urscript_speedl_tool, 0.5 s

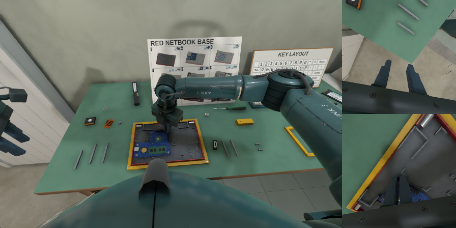R -15 456 330, -1 100 0, 83 0 -55, 5. L -409 327 182, 0 100 0, 40 0 -92, 34. Base. Head -5 48. Camera 1298, 0 74 67, 100 0 0

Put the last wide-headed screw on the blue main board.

speedl(in_tool([0.000, 0.000, 0.001, 0.00, 0.00, -0.02]), a=5) # right
rq_move(208) # right
speedl(in_tool([0.000, 0.000, 0.000, 0.00, 0.00, 0.00]), a=5) # left
rq_move(177) # left
set_base([0.000, 0.000, 0.000])
set_head([0.00, 0.00])
